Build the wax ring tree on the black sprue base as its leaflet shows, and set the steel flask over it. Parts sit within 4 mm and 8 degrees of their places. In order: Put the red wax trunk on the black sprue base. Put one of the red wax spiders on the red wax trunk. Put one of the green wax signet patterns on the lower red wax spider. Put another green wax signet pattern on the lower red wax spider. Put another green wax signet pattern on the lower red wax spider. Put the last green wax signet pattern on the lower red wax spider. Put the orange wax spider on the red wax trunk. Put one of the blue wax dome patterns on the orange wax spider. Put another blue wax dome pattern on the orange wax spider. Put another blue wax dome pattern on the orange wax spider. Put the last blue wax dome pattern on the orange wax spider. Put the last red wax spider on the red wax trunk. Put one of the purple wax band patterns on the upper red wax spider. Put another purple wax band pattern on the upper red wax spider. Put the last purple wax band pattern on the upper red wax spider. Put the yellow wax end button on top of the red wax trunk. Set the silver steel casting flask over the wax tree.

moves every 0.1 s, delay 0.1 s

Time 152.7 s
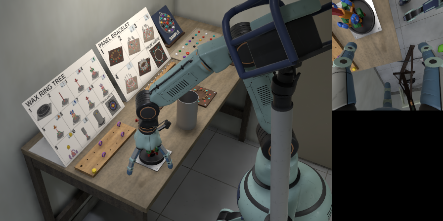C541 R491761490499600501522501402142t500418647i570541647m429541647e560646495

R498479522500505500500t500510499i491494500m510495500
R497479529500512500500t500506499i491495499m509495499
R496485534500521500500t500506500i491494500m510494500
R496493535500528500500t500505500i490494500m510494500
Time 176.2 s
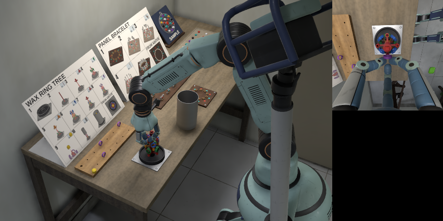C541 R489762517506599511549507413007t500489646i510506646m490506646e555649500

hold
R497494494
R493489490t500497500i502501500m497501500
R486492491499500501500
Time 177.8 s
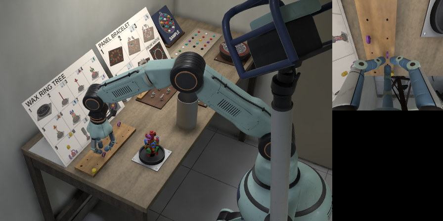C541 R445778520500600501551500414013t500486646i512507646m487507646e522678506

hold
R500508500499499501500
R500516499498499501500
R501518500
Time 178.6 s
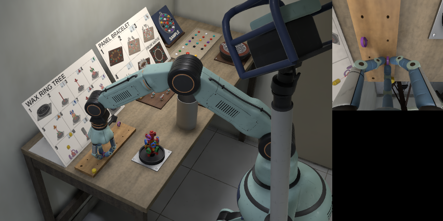C541 R445786520499600499551500414013t500486646i512507646m487507646e521681507

Rt500505500i496498500m504498500
hold
R500500499t500505500i496498500m504498500
Rt500505500i496497500m504498500
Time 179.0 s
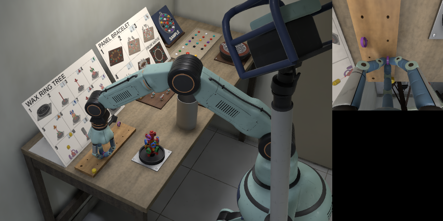C541 R446786520499600499551500414005t500490646i509506646m490506647e521681507

Rt500505500i496497500m504497500
Rt500501499i499499499m501499499
Rt500500499m501499498
hold
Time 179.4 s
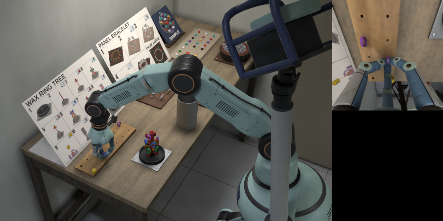C541 R446786520499600499551500414002t500492647i508505647m492505647e521681507

R499500500
Rm501499500
R500500499
R500500499
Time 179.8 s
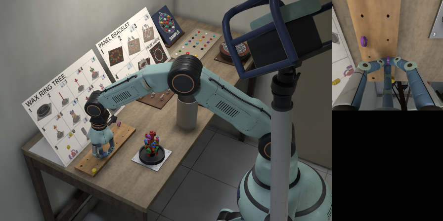C541 R445786520499600499551500414002t500492647i508505646m491505646e521681507

hold
hold
hold
hold
R500495500
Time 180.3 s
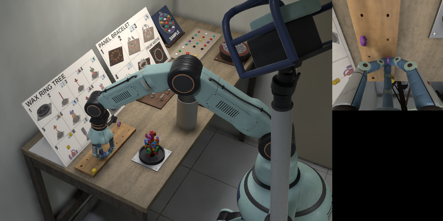C541 R445786520499600499551500414002t500492647i508505646m492505647e520681507

R500488500
R501479500500502500500
R504473501500506500500
R514471504500519501500
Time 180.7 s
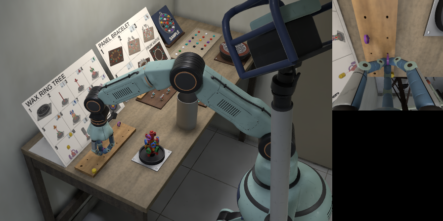C541 R446779520499600499549500413002t500492646i508505646m492505647e522679506

R524471508500534501500
R531470511500544501500
R533470511500548501500
R534470511500548501500
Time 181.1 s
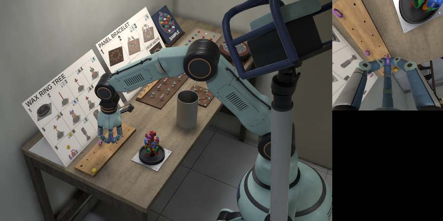C541 R456767523496600501499501400002t500492646i508505646m492505647e532667506

R535471512500549502500
R535474512500549502500
R536480511499548502500
R537492509499545503500
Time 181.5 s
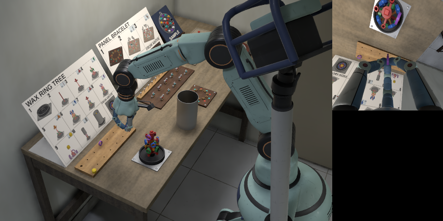C541 R469756528494600504440500420002t500492646i508505646m492505647e547654505

R537504505499539503500
R528511499499527501500
R518513495499517501500
R509509496500508500500
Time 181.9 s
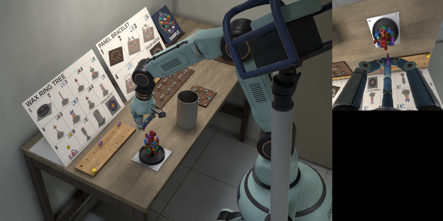C541 R485757529493600506406496468002t500492646i508505646m492505647e558648503

R503503498
hold
hold
R501500501502500503500
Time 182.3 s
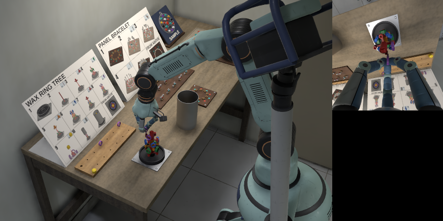C541 R486758529494600507404496472002t500492646i508505646m492505647e559648503

R502501501505500505500
R502502501506500506500
R501503501505501505500
R501505501
